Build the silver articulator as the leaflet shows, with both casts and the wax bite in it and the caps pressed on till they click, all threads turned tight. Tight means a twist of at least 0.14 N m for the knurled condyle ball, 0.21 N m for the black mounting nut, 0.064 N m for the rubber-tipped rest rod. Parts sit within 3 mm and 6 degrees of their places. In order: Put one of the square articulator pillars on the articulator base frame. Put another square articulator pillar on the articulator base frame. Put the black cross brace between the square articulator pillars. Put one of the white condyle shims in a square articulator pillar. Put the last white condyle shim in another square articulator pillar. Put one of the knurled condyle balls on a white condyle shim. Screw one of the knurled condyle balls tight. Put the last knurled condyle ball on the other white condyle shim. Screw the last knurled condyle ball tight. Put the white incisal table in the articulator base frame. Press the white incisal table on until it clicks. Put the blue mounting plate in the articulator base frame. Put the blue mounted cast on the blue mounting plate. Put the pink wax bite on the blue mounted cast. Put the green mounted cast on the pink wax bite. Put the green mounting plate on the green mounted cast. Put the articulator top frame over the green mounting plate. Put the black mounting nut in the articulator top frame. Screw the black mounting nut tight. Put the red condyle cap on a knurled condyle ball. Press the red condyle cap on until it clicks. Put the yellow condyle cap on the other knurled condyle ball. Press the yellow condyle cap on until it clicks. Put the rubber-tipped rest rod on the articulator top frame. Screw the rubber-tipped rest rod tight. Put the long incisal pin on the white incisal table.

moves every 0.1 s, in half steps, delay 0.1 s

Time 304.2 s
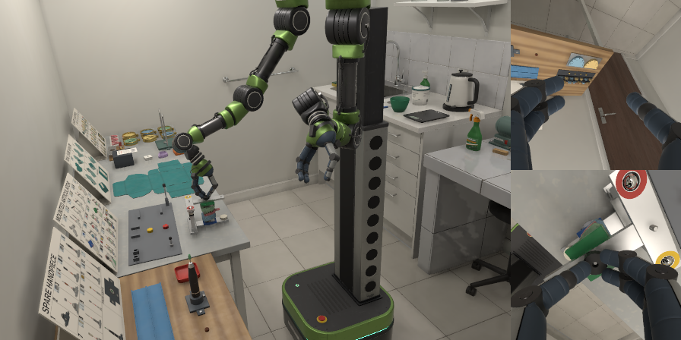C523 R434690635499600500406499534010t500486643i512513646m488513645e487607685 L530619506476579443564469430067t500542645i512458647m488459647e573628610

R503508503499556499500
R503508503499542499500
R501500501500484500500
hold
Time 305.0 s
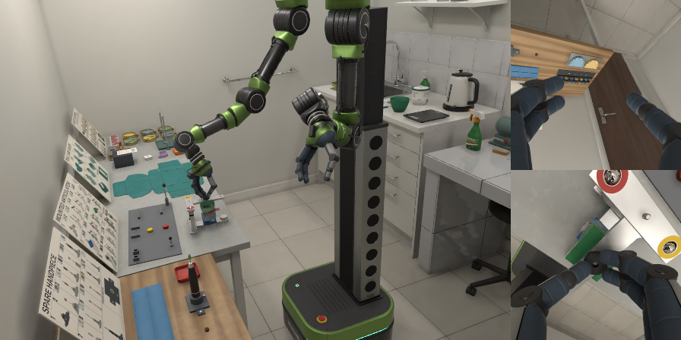C523 R434690635500600500410500544010t500486643i512513645m488513645e488608686 L530619506476579443564469430067t500542645i512458647m488459647e573628610

hold
hold
hold
R503500500499498501500t500509497i500492497m500493497
R504502502500494503500t500502499i500499499m500498499
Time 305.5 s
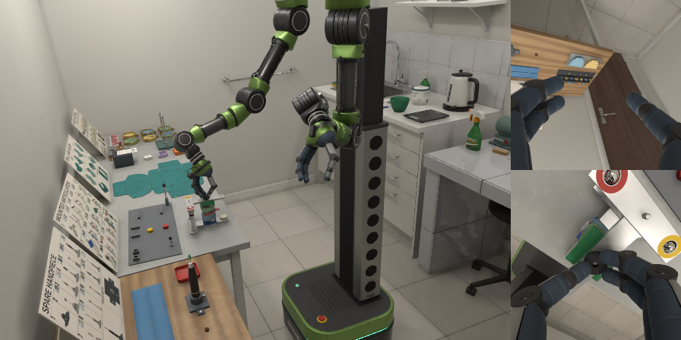C523 R434690635500600500410500545010t500486643i512513645m488513645e489608686 L530619506476579443564469430067t500542645i512458647m488459647e573628610

R504502502500492503500t500493502i500507501m500506501
R506504500503490503500t500489502i500511501m500510501
R504506502501488501500t500487503i500512501m500511501
R506510503501486501500t500487503i500507501m500507501
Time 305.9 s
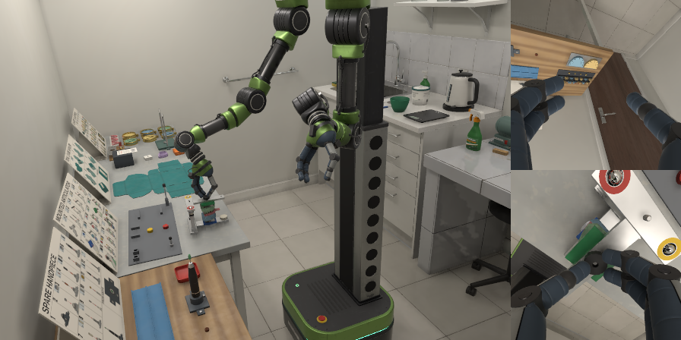C523 R434690635499600500409499541021t500481644i512519646m488519646e489608685 L530619506476579443564469430067t500542645i512458647m488459647e573628610

R503504503t500495501
Rt500500499
Rt500502500
Rt500502500
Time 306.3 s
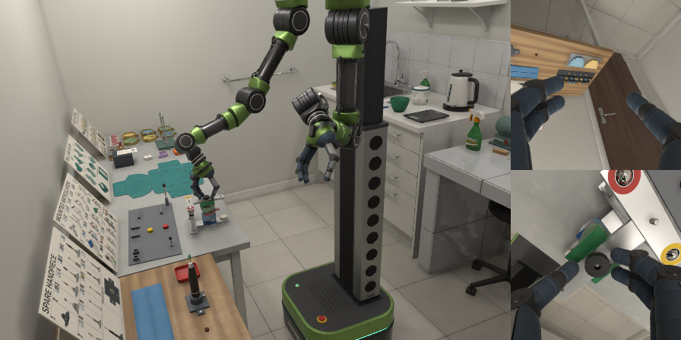C523 R434691635498600501407498536033t500474645i512524647m488524647e488608685 L530619506476579443564469430067t500542645i512458647m488459647e573628610

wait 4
R501500501
hold
hold
hold
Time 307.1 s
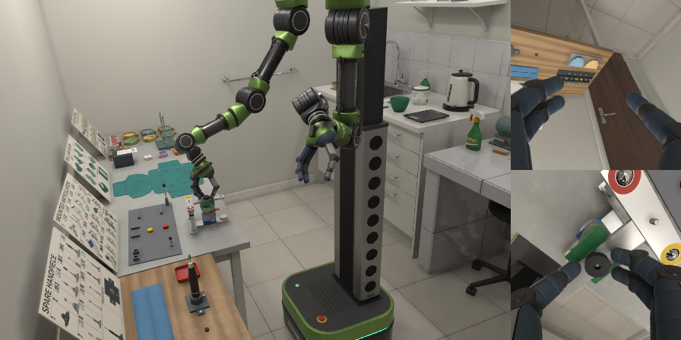C523 R434692635498600501407498536032t500475646i512524647m488524647e488607685 L530619506476579443564469430067t500542645i512458647m488459647e573628610

Rt500505500i500494500m500494500
hold
Rt500505500i500494500
Rt500505500i500494500m500494500
Rt500501500i500494500m500494500
Rt500510496i500492497m500492497
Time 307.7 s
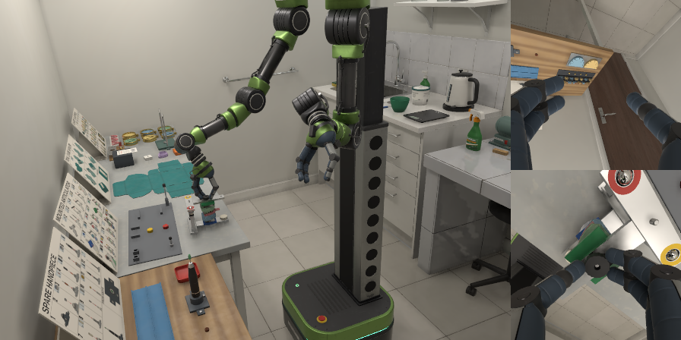C523 R434692635498600501407498536021t500480646i512518648m488518648e488607685 L530619506476579443564469430067t500542645i512458647m488459647e573628610

Rt500521490i500485493m500485493
Rt500529485i500479490m500479490
R501498501500502500500t500527486
R501498501500506500500i500479491m500478491
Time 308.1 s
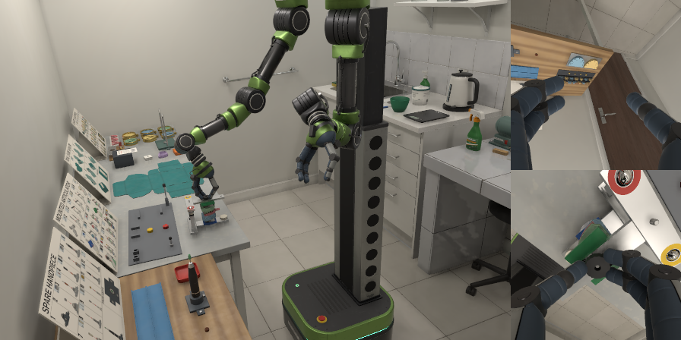C523 R434692635498600501407498536017t500483644i512517646m488517646e488607685 L530619506476579443564469430067t500542645i512458647m488459647e573628610

R501498501500514500500
R500498503500526500500
R500498503500536500500
R501498501499540501500
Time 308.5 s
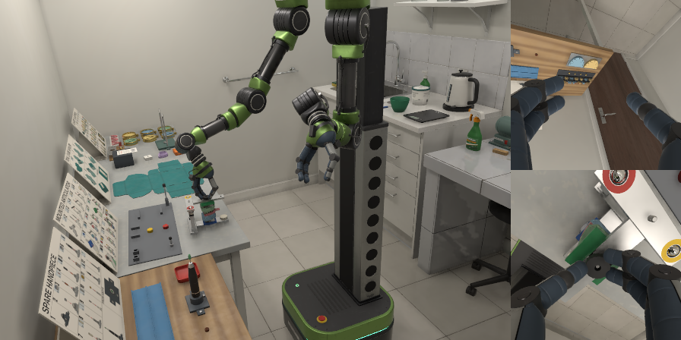C523 R434692635498600501412498547017t500483644i512517646m488517646e490609686 L530619506476579443564469430067t500542645i512458647m488459647e573628610

R501498501499542501500
R501498501497544500500
R500498503499544499500
R500498503499544499500
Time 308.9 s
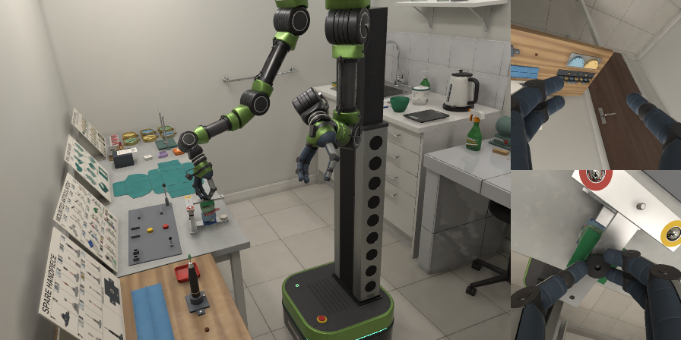C523 R434692634498600501426498567017t500483644i512516646m488517646e493612689 L530619506476579443564469430067t500542645i512458647m488459647e573628610

R501498504500536500500
R503498503500524500500
hold
hold
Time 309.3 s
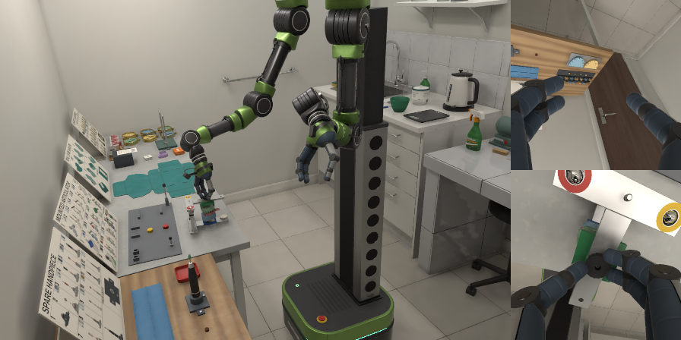C523 R434692634499600502437498578017t500483644i512516646m488517647e496614691 L530619506476579443564469430067t500542645i512458647m488459647e573628610

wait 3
Rt500513495i500489496m500488496
Rt500499500i500499500m500499500
Rt500499500i500501500m500501500
Rt500498500i500503500m500503500
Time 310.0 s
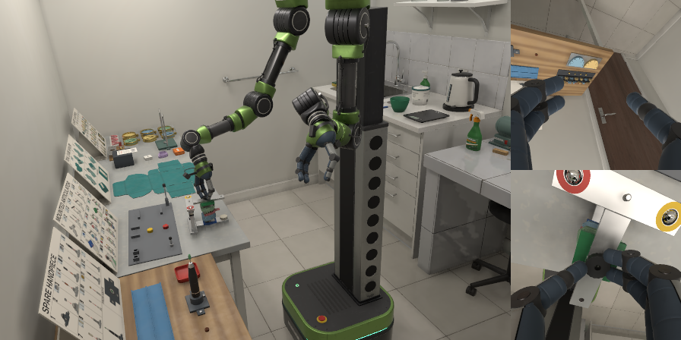C523 R434692635499600502438498578020t500481645i512517647m488518647e496614691 L530619506476579443564469430067t500542645i512458647m488459647e573628610

Rt500498500i500504500m500504500
hold
Rt500498500
Rt500499500i500503500m500502500
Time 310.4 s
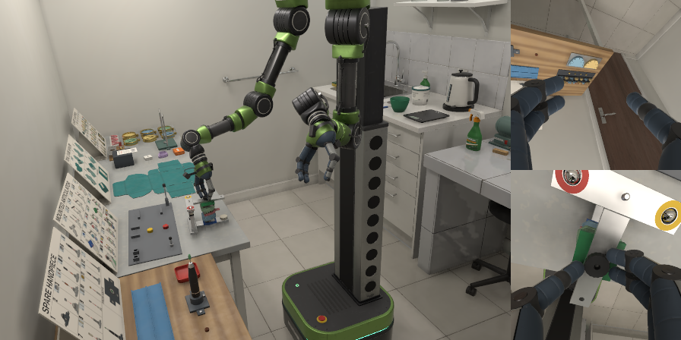C523 R434692635499600502438498579026t500478645i512520647m488522647e496614691 L530619506476579443564469430067t500542645i512458647m488459647e573628610

hold
Rt500499501
Rt500498501
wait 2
R501478504499496501500m500499500
R500458508497490506500
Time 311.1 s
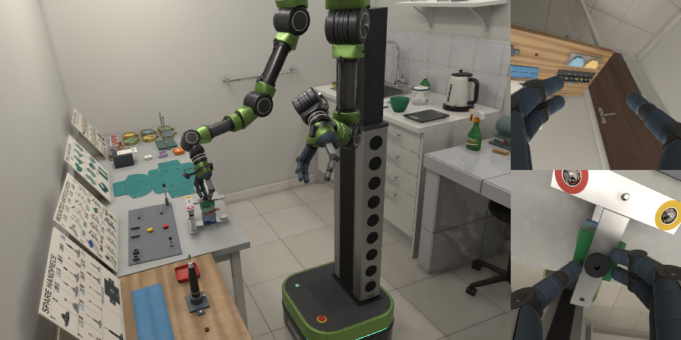C523 R434692635499600502438498579030t500476646i512523647m488523647e496614691 L530619506476579443564469430067t500542645i512458647m488459647e573628610

R495446527494468514500
R489448548492446524500
R481458571492426532500
R476470587494418538500
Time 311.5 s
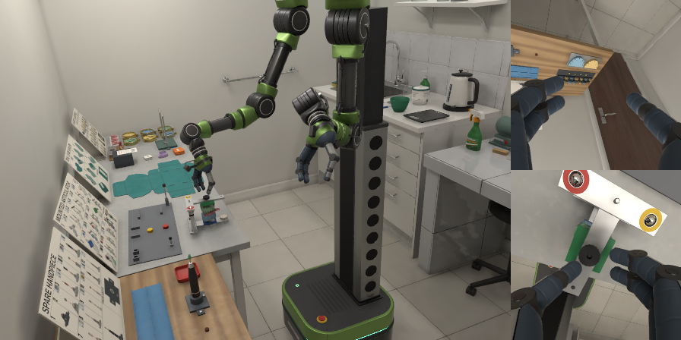C523 R433683639490599497424494564030t500476646i512523647m488522647e501618696 L530619506476579443564469430067t500542645i512458647m488459647e573628610

R475480591498416540500
R475488585502420541500
R481494569506432536500
R489498548506446530500
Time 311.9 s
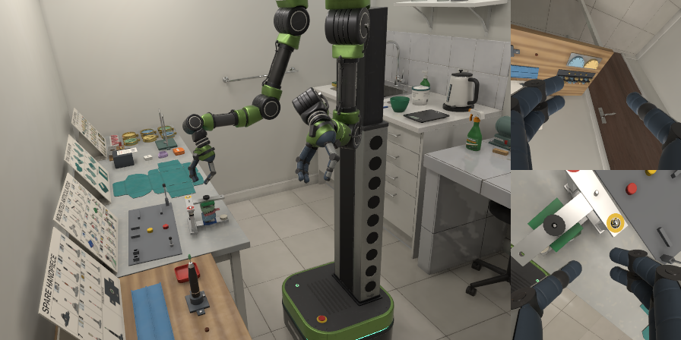C523 R428680653471594485406474523030t500476646i512523647m488522647e507622702 L530619506476579443564469430067t500542645i512458647m488459647e573628610

R496498525505466520500
R498498513
hold
hold
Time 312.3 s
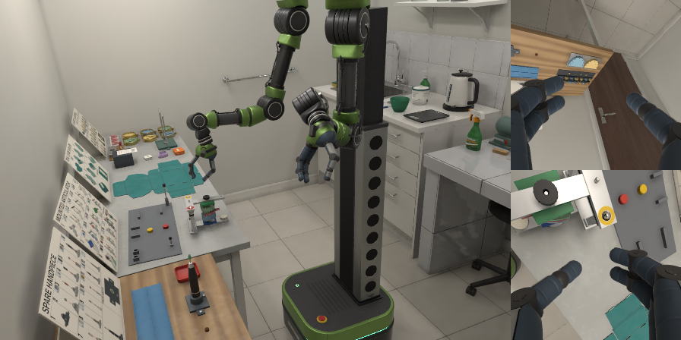C523 R426680658464591481407464504030t500476646i512523647m488522647e509623704 L530619506476579443564469430067t500542645i512458647m488459647e573628610

hold
hold
B506501506
B517504516
B528507526
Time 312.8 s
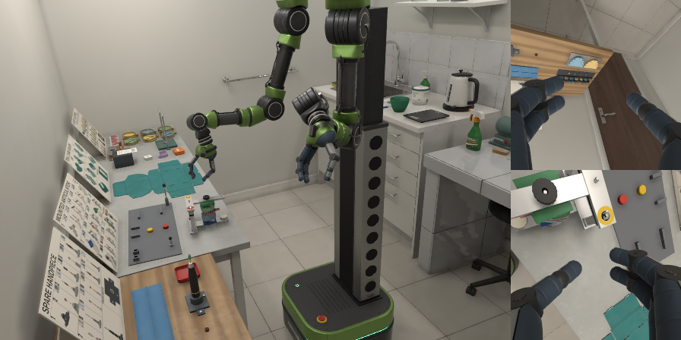C523 R425679656463591480407463502030t500476646i512523647m488522647e506623701 L531619505477579443565469431067t500542645i512458647m488459647e571628608

B537509534
B545511541
B549513544
B548513545
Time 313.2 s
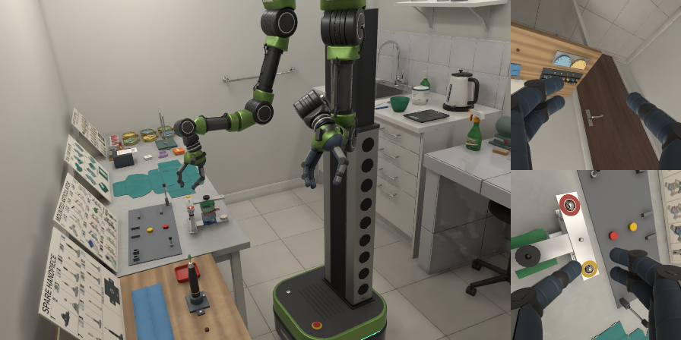C523 R413680629466591476407463492030t500476646i512523647m488522647e487623681 L534619491483579441572469438067t500542645i512458647m488459647e563628597

B545512542
B539510537
B531508529
R505496506 B520505520
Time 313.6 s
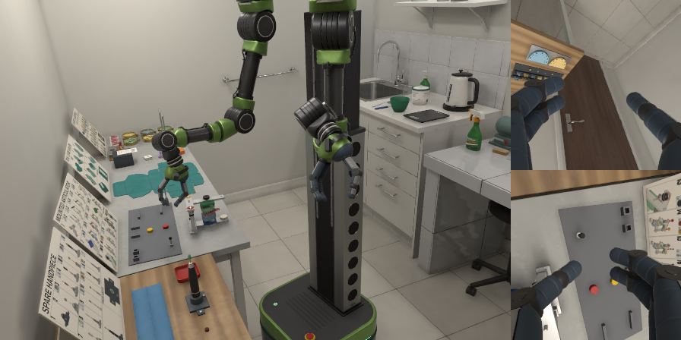C523 R403680598469591473409464481030t500476646i512523647m488522647e472623662 L540620475490579439579469447067t500542645i512458647m488459647e557628586

B509502509
hold
hold
hold
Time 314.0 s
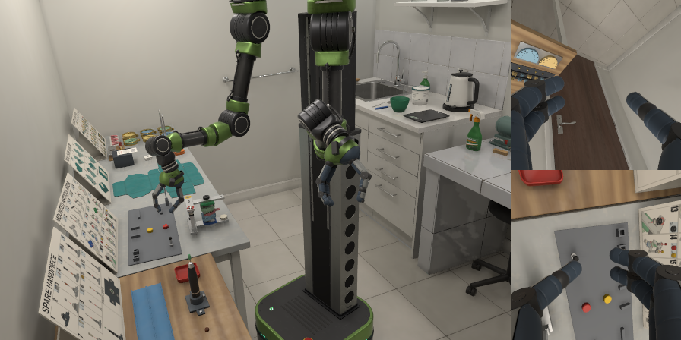C523 R402680592470591472409463479030t500476646i512523647m488522647e471623659 L543619473492579439581469450067t500542645i512458647m488459647e557628585

hold
hold
hold
hold
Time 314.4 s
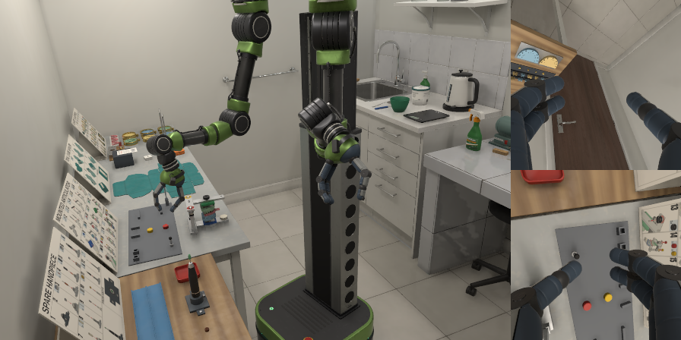C523 R402680592470591472409464479030t500476646i512523647m488522647e470623658 L542619473492579439581469449067t500542645i512458647m488459647e556628585

hold
hold
R495498527500484508500
R484500550499466517500
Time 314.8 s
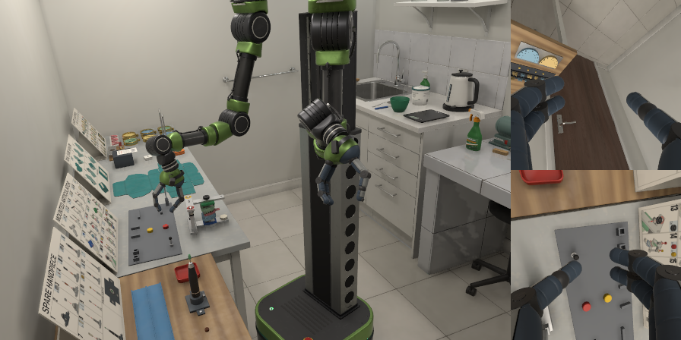C523 R402680592470591472410463478030t500476646i512523647m488522647e471623659 L543619473492579439581469449067t500542645i512458647m488459647e556628585

R473504577503442524500
R469508593512422527500
R464514603524406527500
R464524606536398521500
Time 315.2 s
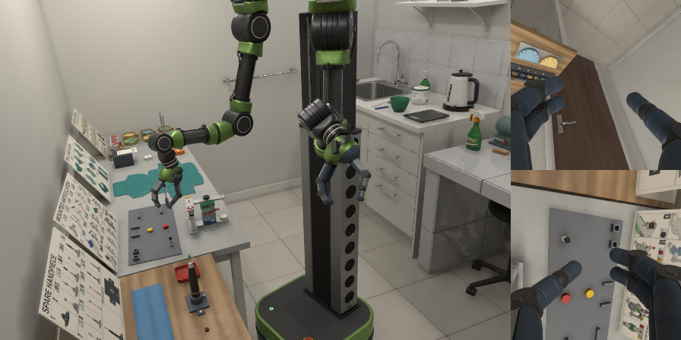C523 R397681604469588463428453448030t500476646i512523647m488522647e474625665 L542619473492579439581469449067t500542645i512458647m488459647e556628585

R464534600546394506500
R465548592553394492500
R465566583556394490500 L500500500
R470588577553396492500
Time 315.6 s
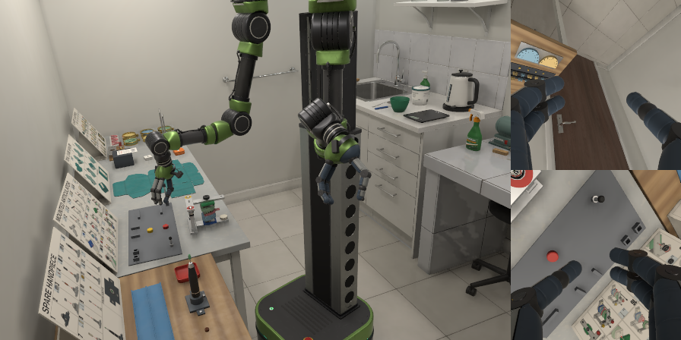C523 R391687621487595472476470408030t500476646i512523647m488522647e468623663 L542619474492579439581469449067t500542645i512458647m488459647e556628585

R477608564547408495500
R485618546538424497500
R493608528527446500500
R498590513517464501500
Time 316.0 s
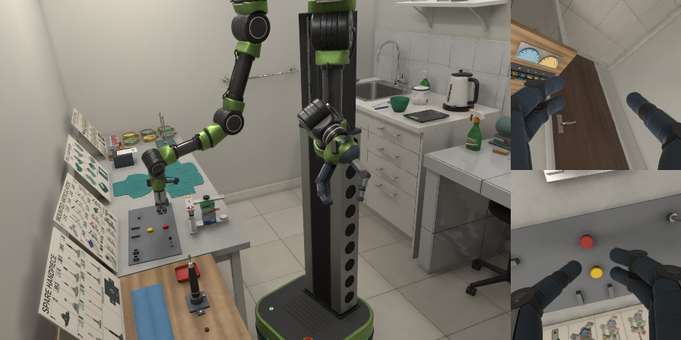C523 R387705632500600494526494403030t500476646i512523647m488522647e462620659 L542619473492579439581469449067t500542645i512458647m488459647e556628585

R500556503
hold
R503508500501498501500
hold
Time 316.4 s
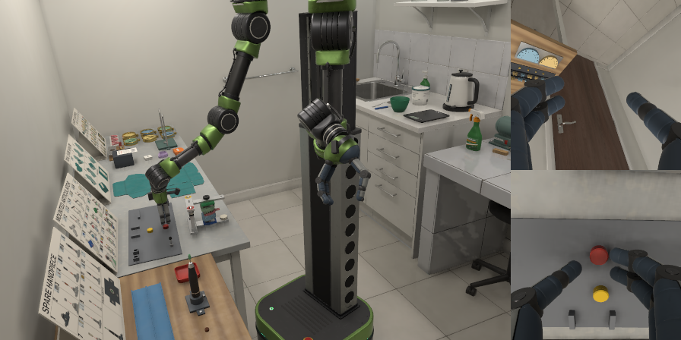C523 R387715632500600500536500407030t500476646i512523647m488522647e459618656 L542619473492579439581469449067t500542645i512458647m488459647e556628585

hold
hold
R503508500
R501516499
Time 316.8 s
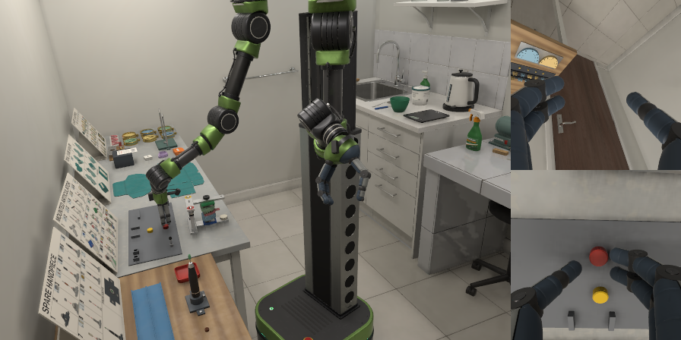C523 R387715632500600500537500407030t500476646i512523647m488522647e459618656 L542619473492579439581469449067t500542645i512458647m488459647e556628585

R501524499
R500526500
R501524501
R501518501
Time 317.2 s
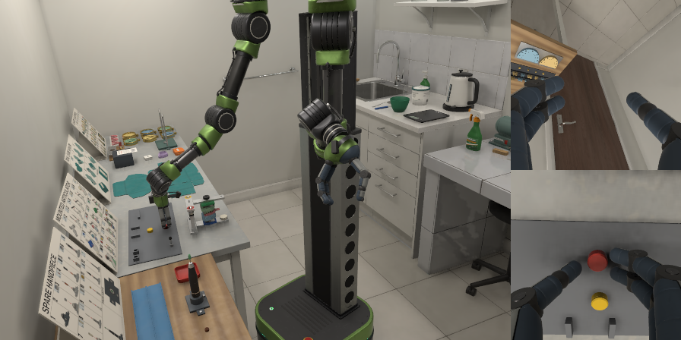C523 R387719632500600500537500407030t500476646i512523647m488522647e455616654 L542619473492579439581469449067t500542645i512458647m488459647e556628585

hold
hold
hold
Rt500501500
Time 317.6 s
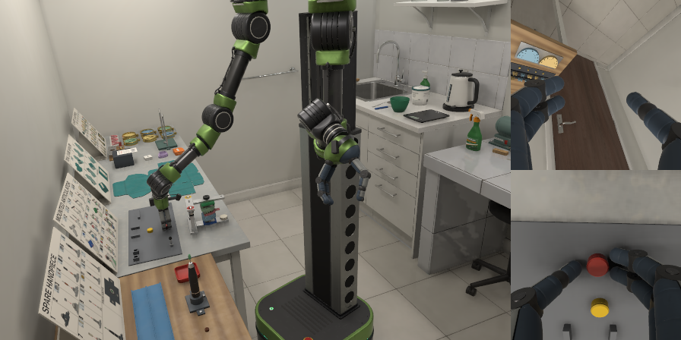C523 R387721632500600500537500407030t500476646i512523647m488522647e454615653 L542619473492579439581469449067t500542645i512458647m488459647e556628585

Rm500501500
hold
Rt500505500i500495500m500494500
Rm500495500
Rt500505500i500495500m500494500
Rt500505500i500495500m500494500
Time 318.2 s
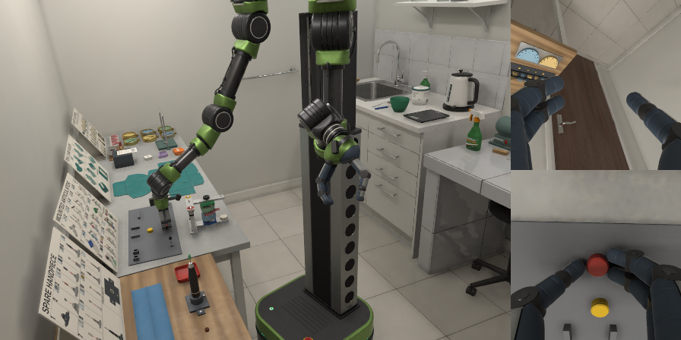C523 R387721632500600500537500407021t500480646i512519647m488518647e454615653 L542619473492579439581469449067t500542645i512458647m488459647e556628585

Rt500505500i500495500m500495500
Rt500503500i500495500m500494500
Rt500502499i500499499m500498499
Rt500505497i500497498m500496498
Rt500509496i500495497m500494497
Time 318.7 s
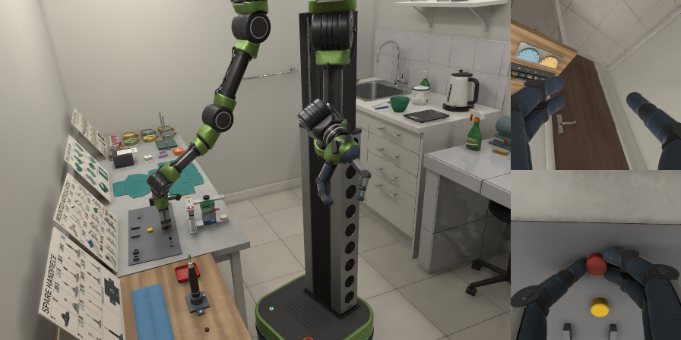C523 R387721632499600500537500407017t500482646i512516647m488515647e454615653 L542619473492579439581469449067t500542645i512458647m488459647e556628585

R501498501t500510497i500494498m500493498
hold
Rm500493498
Rt500508497i500493498
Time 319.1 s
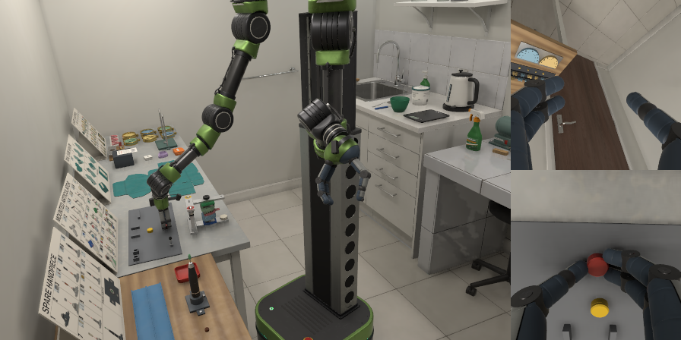C523 R387721632500600500537500407015t500484645i512516646m488515647e454615653 L542619473492579439581469449067t500542645i512458647m488459647e556628585

Rm500492497
hold
hold
R503476500
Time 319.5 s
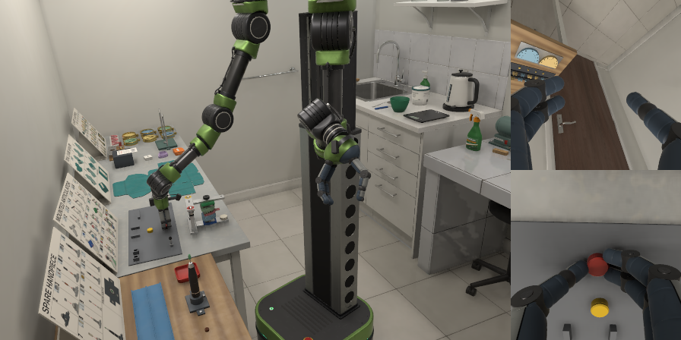C523 R387721632500600500537500407015t500484645i512516646m488515647e454615653 L542619473492579439581469449067t500542645i512458647m488459647e556628585

R506450500
R514420498500498500500
R524400494500494500500
R543388485500490500500
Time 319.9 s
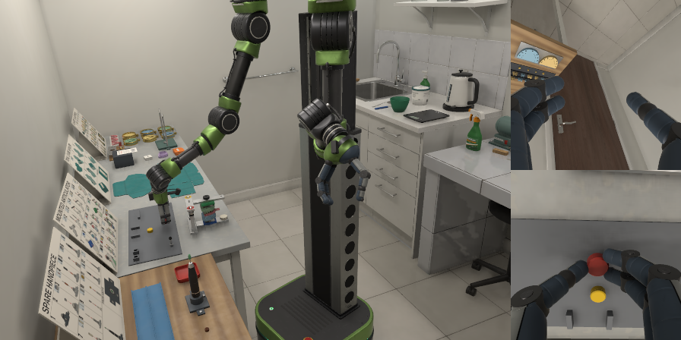C523 R389710631499600500538500407015t500484645i512516646m488515647e463620658 L542619473492579439581469450067t500542645i512458647m488459647e556628585

R562386476499488499500
R585398468500486497500
R599412460500484497500
R609434457501482499500
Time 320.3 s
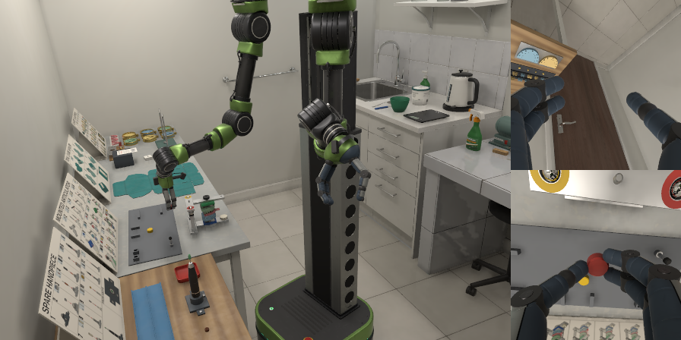C523 R401692626500600500545500411015t500484645i512516646m488515647e476625664 L542619473492579439581469450067t500542645i512458647m488459647e556628585

R609456457500482500500
R593486466500484497500
R569508475500486497500
R542516486
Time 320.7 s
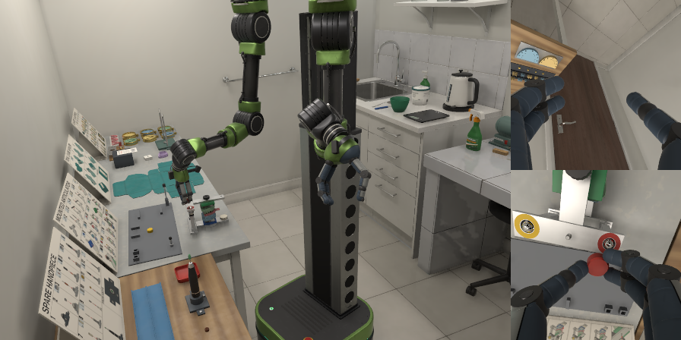C523 R417688620500600500553500415015t500484645i512516646m488515647e485627668 L543619473492579439581469450067t500542645i512458647m488459647e556628585

hold
hold
hold
hold
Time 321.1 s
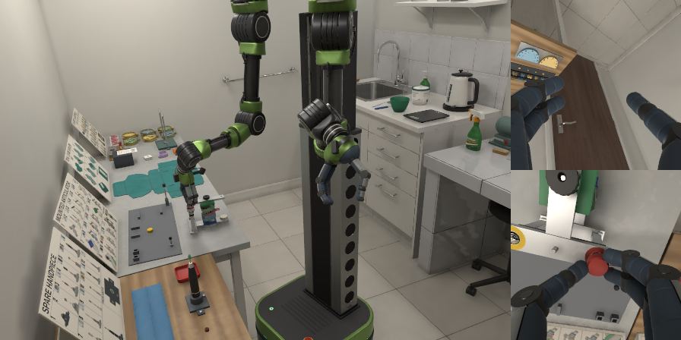C523 R419689619501600500555500416015t500484645i512516646m488515647e486627668 L542619473492579439581469449067t500542645i512458647m488459647e556628584

hold
R500500503496500501500
R500504506489500500500
R500508506487500501500
R500510506
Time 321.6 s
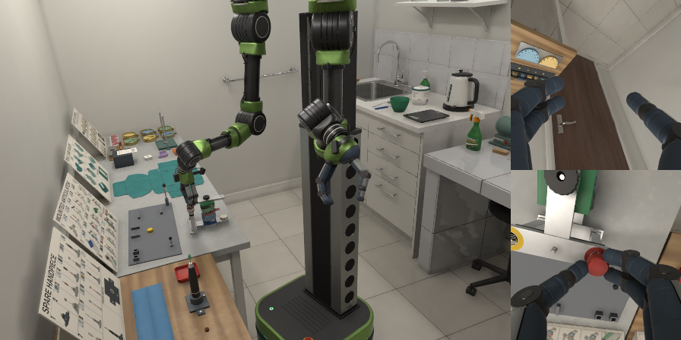C523 R419690619501600496555496416015t500484645i512516646m488515647e487627670 L542619473492579439581469449067t500542645i512458647m488459647e556628585

R500510503
R501510501
R501510501
hold
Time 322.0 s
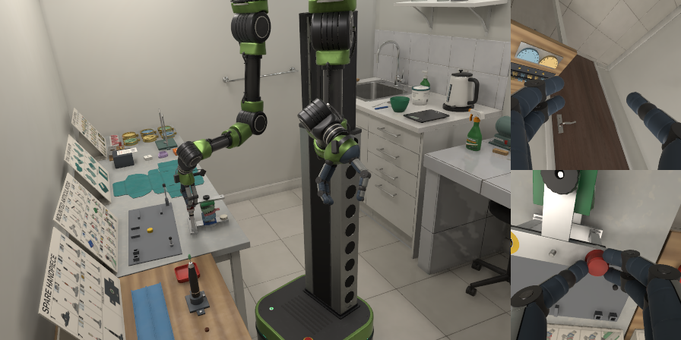C523 R419692619500600494555495416015t500484645i512516646m488515647e487628671 L542619473492579439581469449067t500542645i512458647m488459647e556628585

hold
hold
Rt500507498m500492497
hold
hold
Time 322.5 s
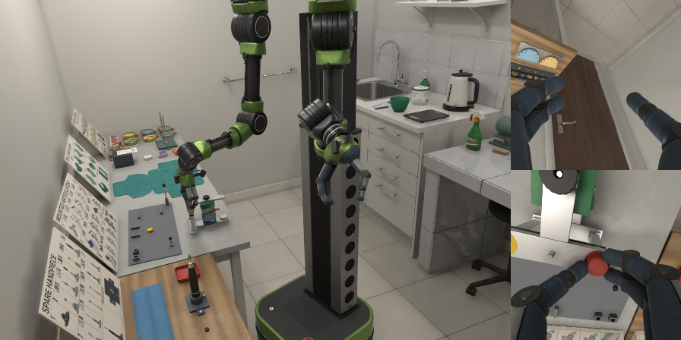C523 R419692619500600494555495416015t500484645i512516646m488515647e487628671 L542619473492579439581469449067t500542645i512458647m488459647e556628585

R501498501t500504499i500496499m500495499
Rt500501500i500499500m500499500
R501496501t500499500i500501500m500501500
R501494501t500498500i500503500m500503500
R501482501t500497500i500504500m500504500
R504470499t500496500i500505500m500506500
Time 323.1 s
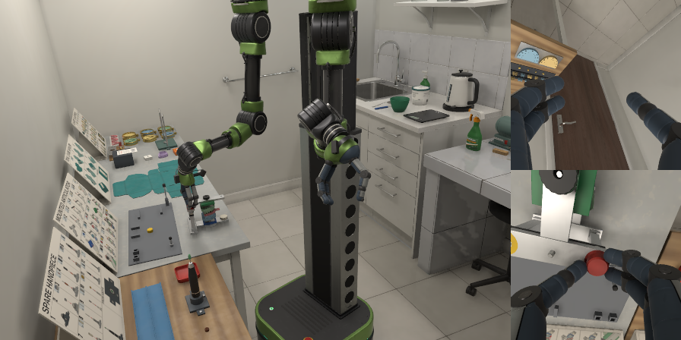C523 R419691619500600494555495416019t500481646i512518647m488517647e488628671 L542619473492579439581469449067t500542645i512458647m488459647e556628585

R515474481506500500500t500496500
R524486464511500500500i500502500
R524502467m500501500
R515512481
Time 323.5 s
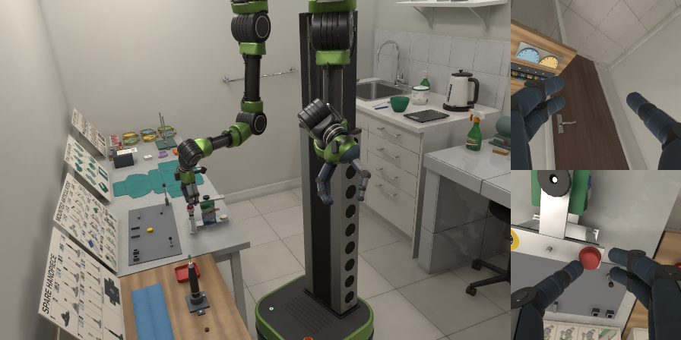C523 R421688616500600498555498416028t500477646i512522647m488522647e486627668 L542619473492579439581469450067t500542645i512458647m488459647e556628585

R506518495
R503516500
R501516501
hold
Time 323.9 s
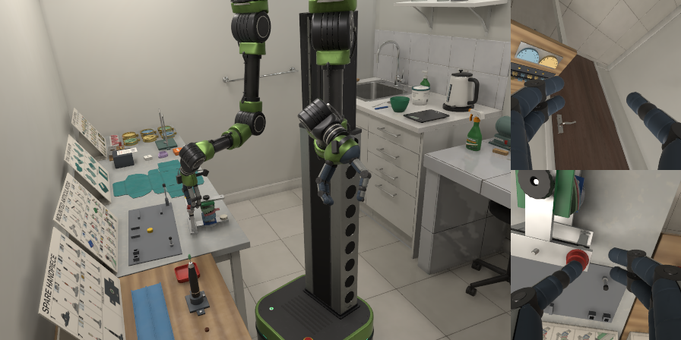C523 R423689614499600500554500416028t500477645i512522647m488522647e486627667 L543619473492579439581469449067t500542645i512458647m488459647e556628585

hold
hold
R501500501t500499501i500501500
R500490503499498499500
